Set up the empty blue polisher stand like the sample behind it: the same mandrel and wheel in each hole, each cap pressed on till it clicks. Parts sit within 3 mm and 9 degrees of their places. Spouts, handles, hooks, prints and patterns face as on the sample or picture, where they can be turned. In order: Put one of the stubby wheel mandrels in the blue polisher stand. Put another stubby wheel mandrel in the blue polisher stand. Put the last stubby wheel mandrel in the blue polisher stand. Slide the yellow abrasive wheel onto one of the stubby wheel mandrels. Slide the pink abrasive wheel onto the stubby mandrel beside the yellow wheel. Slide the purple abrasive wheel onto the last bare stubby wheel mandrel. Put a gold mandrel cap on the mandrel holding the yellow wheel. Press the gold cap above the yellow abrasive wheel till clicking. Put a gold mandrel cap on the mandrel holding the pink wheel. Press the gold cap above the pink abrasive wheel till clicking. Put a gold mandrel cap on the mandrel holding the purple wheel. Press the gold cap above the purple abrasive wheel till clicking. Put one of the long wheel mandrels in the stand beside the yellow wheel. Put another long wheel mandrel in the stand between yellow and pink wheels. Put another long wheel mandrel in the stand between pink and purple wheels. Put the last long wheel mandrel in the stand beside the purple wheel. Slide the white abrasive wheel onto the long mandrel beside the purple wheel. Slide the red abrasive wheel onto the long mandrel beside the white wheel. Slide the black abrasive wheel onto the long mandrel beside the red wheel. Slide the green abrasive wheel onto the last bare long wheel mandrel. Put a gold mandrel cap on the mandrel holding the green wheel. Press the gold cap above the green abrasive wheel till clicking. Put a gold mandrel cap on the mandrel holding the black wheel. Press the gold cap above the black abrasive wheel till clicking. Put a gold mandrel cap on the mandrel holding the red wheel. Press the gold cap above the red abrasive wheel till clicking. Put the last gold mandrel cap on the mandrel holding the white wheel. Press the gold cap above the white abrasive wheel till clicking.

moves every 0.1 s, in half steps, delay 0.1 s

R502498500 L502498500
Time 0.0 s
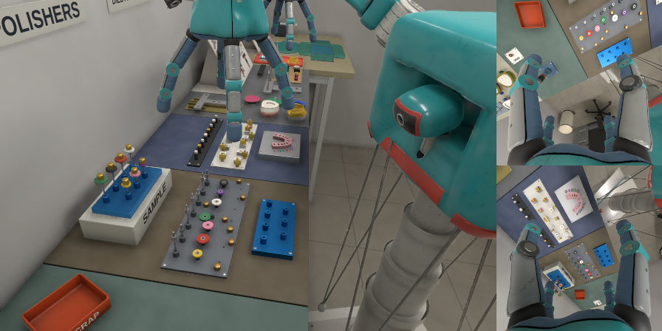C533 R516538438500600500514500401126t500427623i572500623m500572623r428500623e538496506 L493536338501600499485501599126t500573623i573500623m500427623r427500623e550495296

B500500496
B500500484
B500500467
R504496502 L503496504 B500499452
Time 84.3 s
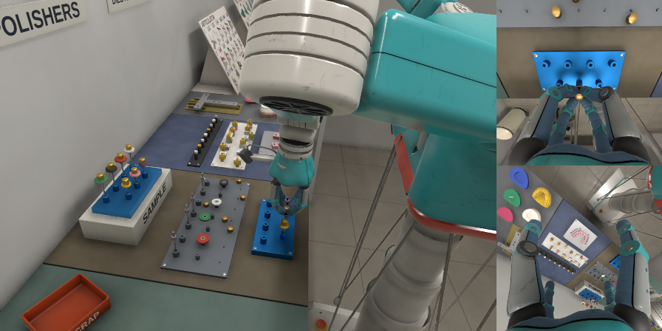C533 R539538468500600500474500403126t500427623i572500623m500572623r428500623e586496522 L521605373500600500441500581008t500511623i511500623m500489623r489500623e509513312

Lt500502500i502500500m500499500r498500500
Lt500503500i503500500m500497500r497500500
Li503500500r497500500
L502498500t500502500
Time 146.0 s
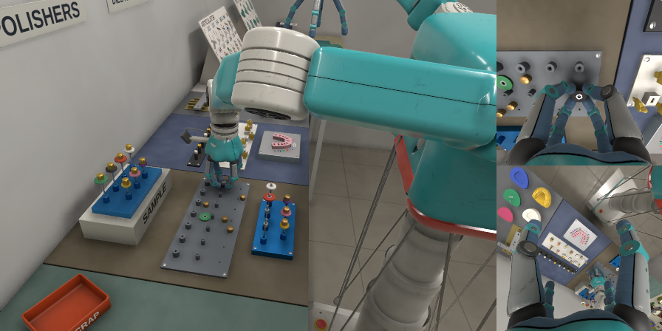C533 R539538468500600500474500403126t500427623i572500623m500572623r428500623e587496522 L488615407500600500441500581019t500516624i516500624m500484625r484500624e507529344

L502488500t500494498m500507497
L502478500i494500497r505500497
L502464498
L502450498
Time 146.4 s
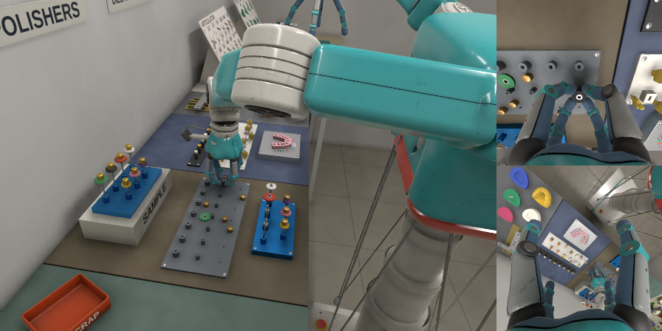C533 R539538468500600500474500403126t500427623i572500623m500572623r428500623e587496522 L488613407500600500441500581017t500515623i515500623m500485623r485500623e507528344

L507430493
L515418480
L529430457
L542454433e506444430
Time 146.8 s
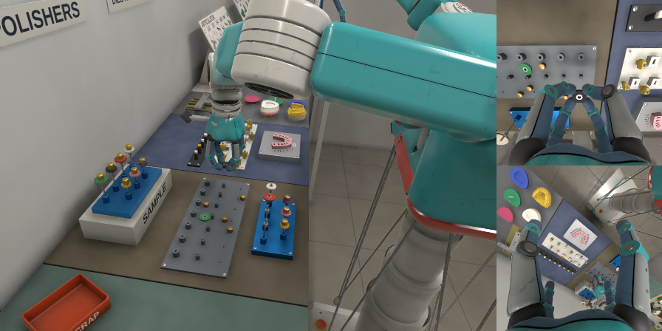C533 R539538468500600500474500403126t500427623i572500623m500572623r428500623e587496522 L489599405500600500441500581017t500515624i515500623m500484623r484500623e507519339

L550476419e507456422
L554490416e509470421
L555498414e511478421
L554500416e515480425
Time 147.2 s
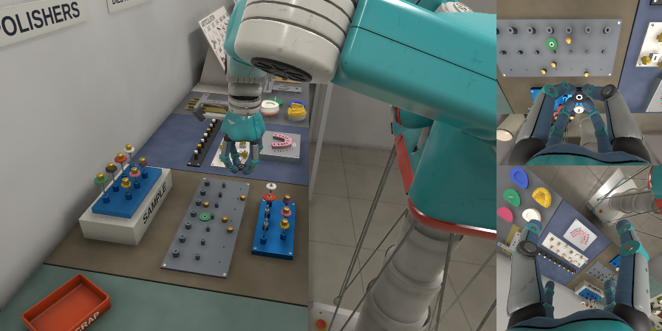C533 R539538468500600500474500403126t500427623i572500623m500572623r428500623e587496522 L499593389499600500441500581017t500515624i515500623m500484623r484500623e509509323

L549502427
L540506438
L527510459
L515514478
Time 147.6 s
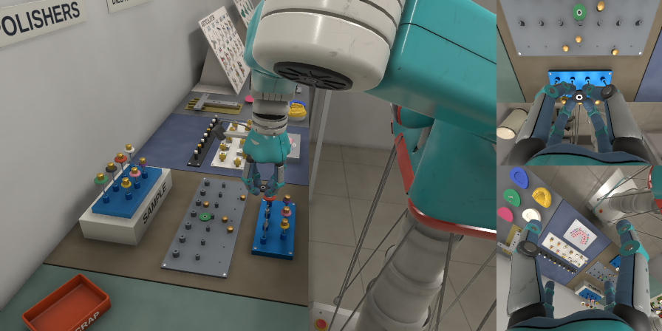C533 R540538468500600500474500403126t500427623i572500623m500572623r428500623e586496522 L509594373499600500441500581017t500515624i515500623m500484623r484500623e512506309

L507508491
hold
hold
hold
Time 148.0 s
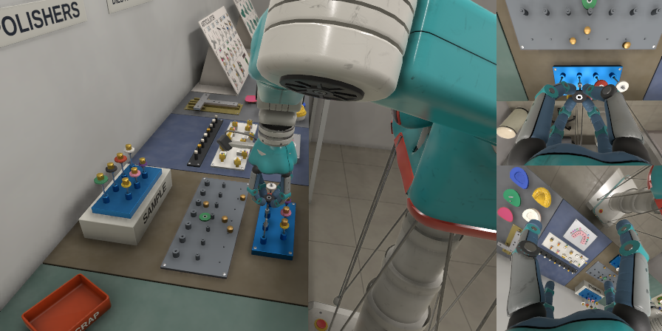C533 R539538468500600500474500403126t500427623i572500623m500572623r428500623e587496522 L511596370500600500441500581017t500515624i515500623m500484623r484500623e513507306

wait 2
L500498500
L500502502
L502506502
L502508502
L500508500
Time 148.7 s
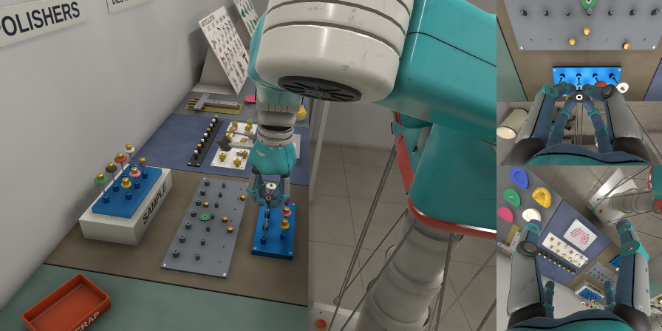C533 R539538468500600500474500403126t500427623i572500623m500572623r428500623e587496522 L511597370500600500441500581017t500515624i515500623m500484623r484500623e512507307

L500508498
L502508498
L502508498
L502508500
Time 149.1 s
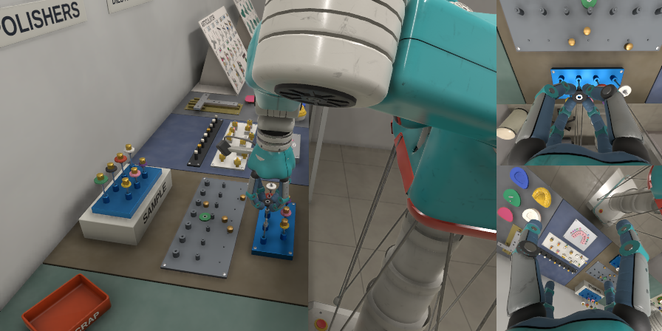C533 R539538468500600500474500403126t500427623i572500623m500572623r428500623e587496522 L511599370500600500441500581017t500515624i515500623m500484623r484500623e512509308

L502508500
L502508500
L500508498
L500506496
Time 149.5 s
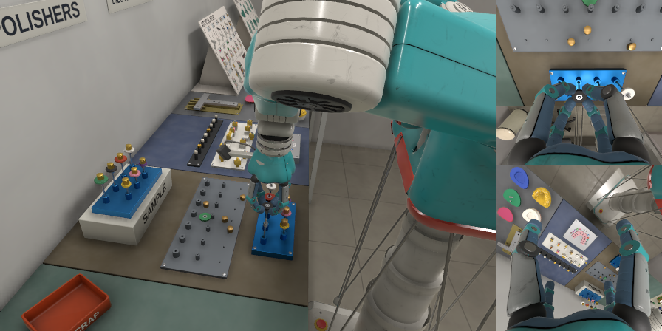C533 R539538468500600500474500403126t500427623i572500623m500572623r428500623e587496522 L511602370500600500441500581017t500515624i515500623m500484623r484500623e511510308

hold
hold
L502498500
hold
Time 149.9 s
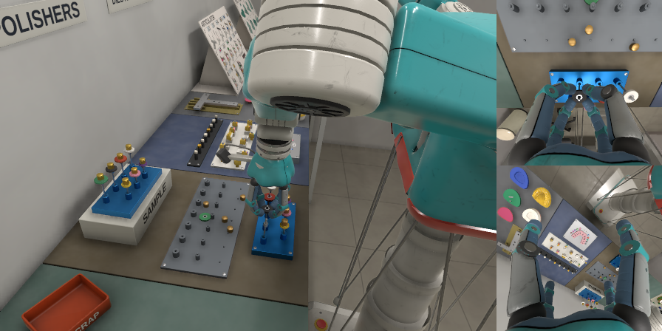C533 R539538468500600500474500403126t500427623i572500623m500572623r428500623e587496522 L511603370500600500441500581017t500515624i515500623m500484623r484500623e511511308

Li495500498m500506498r504500499
Lt500498499i498500499m500502499r502500499
L502500500t500501500i501500500m500499500r499500500
Lt500502500i502500500m500498500r498500500
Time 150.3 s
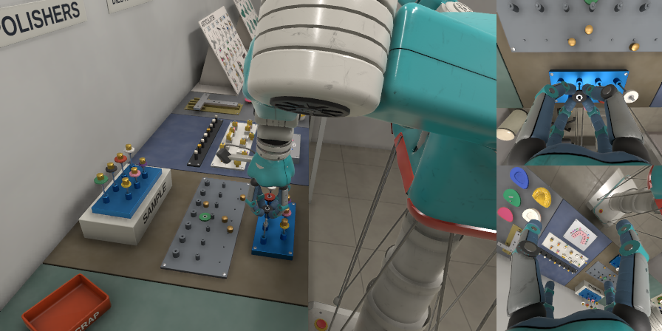C533 R539538468500600500474500403126t500427623i572500623m500572623r428500623e587496522 L511603370500600500441500581017t500515624i515500623m500484624r484500623e511511308

Lt500503500i503500500m500497500r497500500
Lt500504500i504500500m500496500r496500500
Lt500504500i503500500r497500500
Lr499500500
